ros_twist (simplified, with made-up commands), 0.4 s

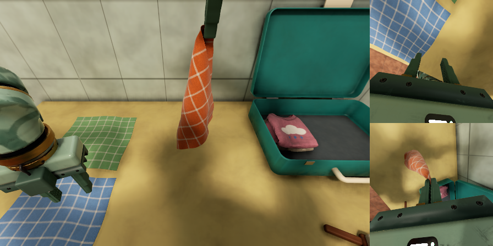R 524 -43 1193, 34 -1 -94, 94 -1 34, 2. L 354 225 944, 0 0 -100, 33 -94 0, 46. Base. Head 0 42. Camera 202 0 1261, 74 0 -67, 0 -100 0

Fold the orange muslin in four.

right_twist: {linear: {x: 0.000, y: -0.008, z: 0.003}, angular: {x: 0.10, y: 0.04, z: -0.49}}
right_gripper: {position: 0.002}
left_twist: {linear: {x: 0.000, y: 0.000, z: 0.000}, angular: {x: 0.00, y: 0.00, z: 0.00}}
left_gripper: {position: 0.046}
cmd_vel: {linear: {x: 0.000, y: 0.000}, angular: {z: 0.000}}
head: {pan: 0.00, tilt: 0.00}
